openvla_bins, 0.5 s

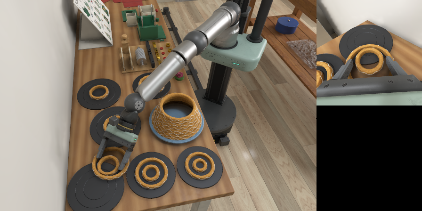R -172 198 870, -39 92 -3, -88 -36 32, 88. Camera 1621, 0 -67 -75

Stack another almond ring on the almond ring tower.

132 107 111 127 125 125 210
